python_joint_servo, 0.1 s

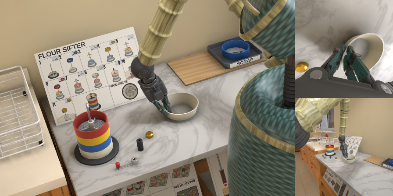R joints 133 15 8 111 -50 -44 72, 654 -308 42, -16 -25 -95, -53 -80 30, 10. Torso joints 628. Camera -258 927 1208, 51 -63 -58, -82 -56 -11
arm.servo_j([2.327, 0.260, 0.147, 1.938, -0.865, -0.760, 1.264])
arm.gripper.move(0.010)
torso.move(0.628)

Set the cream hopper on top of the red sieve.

arm.servo_j([2.365, 0.256, 0.164, 1.936, -0.832, -0.803, 1.244])
arm.gripper.move(0.000)
